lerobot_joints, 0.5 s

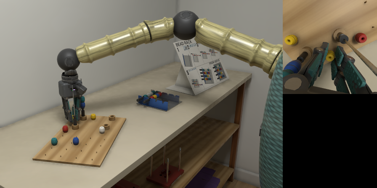R joints 108 8 58 65 -60 -73 72, 912 53 45, 0 1 -100, 43 90 1, 18. Torso joints 558. Base. Camera 97 914 541, 47 -82 -33, -87 -50 1
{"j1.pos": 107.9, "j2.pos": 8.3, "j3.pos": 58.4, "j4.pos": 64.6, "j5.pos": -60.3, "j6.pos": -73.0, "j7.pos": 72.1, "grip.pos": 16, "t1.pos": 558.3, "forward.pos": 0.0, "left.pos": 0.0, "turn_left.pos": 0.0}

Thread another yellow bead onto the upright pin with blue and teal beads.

{"j1.pos": 113.8, "j2.pos": 8.4, "j3.pos": 61.1, "j4.pos": 62.3, "j5.pos": -57.0, "j6.pos": -80.5, "j7.pos": 70.3, "grip.pos": 0, "t1.pos": 558.1, "forward.pos": 0.1, "left.pos": 0.0, "turn_left.pos": 0.0}
